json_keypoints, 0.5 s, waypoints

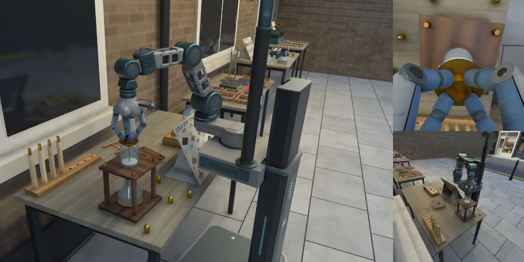R 337 415 321, 0 0 -100, 57 82 0, 26, tips 0 -21 157, 23 0 157, 0 24 157, -22 0 157. Base. Camera -450 1276 835, 45 -80 -39, -86 -51 6
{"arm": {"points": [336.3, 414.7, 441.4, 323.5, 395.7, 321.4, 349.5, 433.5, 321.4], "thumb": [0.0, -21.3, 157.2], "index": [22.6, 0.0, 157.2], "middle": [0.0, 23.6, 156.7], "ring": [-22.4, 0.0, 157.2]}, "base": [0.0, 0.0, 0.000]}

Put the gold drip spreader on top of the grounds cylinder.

{"arm": {"points": [336.2, 413.5, 438.7, 327.5, 400.7, 318.7, 345.4, 426.1, 318.7], "thumb": [0.0, -13.1, 153.4], "index": [10.8, 0.0, 151.5], "middle": [0.0, 13.1, 152.0], "ring": [-10.6, 0.0, 151.5]}}
